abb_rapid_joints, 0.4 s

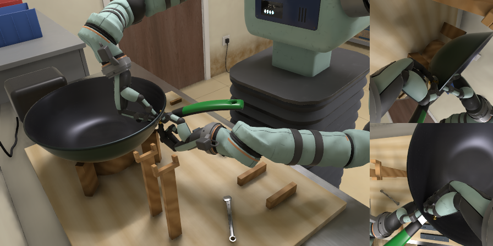R joints 70 40 -56 81 123 -92 128, 508 -32 1018, -42 78 -46, 44 -27 -86, 0, tips 12 34 104, 18 41 105, 3 40 105. L joints 31 25 -32 92 111 -49 125, 495 -21 1004, 16 -88 45, -19 43 89, 1, tips 15 -29 90, 16 -46 92, 6 -37 57. Torso joints 301. Base. Camera 831 484 1397, -52 -65 -56, -75 66 -7
T_ROB_R: MoveAbsJ [70.3,40.3,-56.2,80.8,123.0,-91.8,128.3], vmax, fine, tool0;
T_ROB_R: g_MoveTo 0.0;
T_ROB_R: Set_thumb [12.2,34.5,104.4];
T_ROB_R: Set_index [17.9,41.0,105.1];
T_ROB_R: Set_middle [3.4,39.5,104.7];
T_ROB_L: MoveAbsJ [30.9,25.2,-31.6,91.9,111.1,-48.7,124.6], vmax, fine, tool0;
T_ROB_L: g_MoveTo 0.5;
T_ROB_L: Set_thumb [14.7,-28.6,90.3];
T_ROB_L: Set_index [15.6,-46.4,91.9];
T_ROB_L: Set_middle [5.7,-37.0,56.7];
Set_torso [301.0];
Set_base [0.0,0.0,0.0];

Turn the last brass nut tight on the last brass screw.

T_ROB_R: MoveAbsJ [70.2,40.2,-56.2,81.0,122.8,-91.6,128.4], vmax, fine, tool0;
T_ROB_R: g_MoveTo 0.4;
T_ROB_R: Set_thumb [13.5,40.2,102.6];
T_ROB_R: Set_index [17.4,37.4,103.9];
T_ROB_R: Set_middle [3.5,38.9,104.5];
T_ROB_L: MoveAbsJ [34.7,23.9,-32.2,81.2,137.9,-62.6,135.4], vmax, fine, tool0;
T_ROB_L: g_MoveTo 7.6;
T_ROB_L: Set_thumb [14.7,-24.9,90.3];
T_ROB_L: Set_index [14.6,-53.2,92.0];
T_ROB_L: Set_middle [5.7,-37.0,58.9];
